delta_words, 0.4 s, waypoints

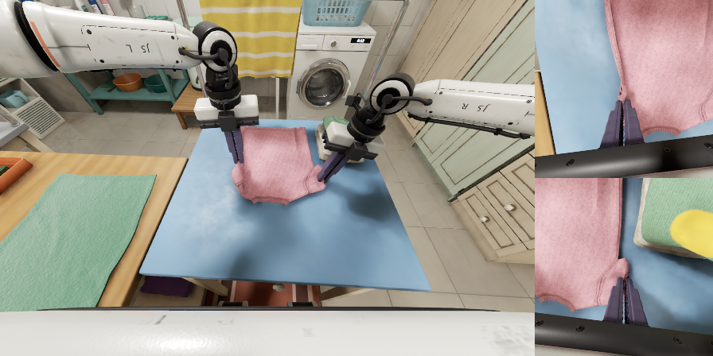R 165 414 326, -25 97 1, 97 25 -4, 4. L -80 359 351, 3 100 -1, 100 -3 8, 4. Base. Head 0 52. Camera 1229, 0 79 61, 100 0 0

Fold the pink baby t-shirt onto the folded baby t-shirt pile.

R right 1 up 1 near 1 tipleft 5 close 4 L right 35 up 2 near 1 cw 2 tipright 1 open 3 B500500500
